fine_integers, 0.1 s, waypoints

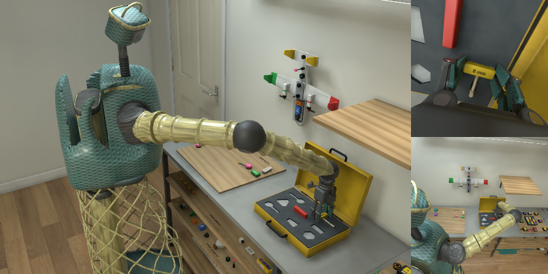R 844 -460 75, 0 -1 -100, 94 33 0, 63. Base. Camera 80 -1703 1188, 17 87 -46, 98 -20 -2
84414,-46017,7468,18157,25588,-67,6324,0,0,0

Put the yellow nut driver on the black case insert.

84418,-46060,7276,18043,25585,-86,5354,6,0,3
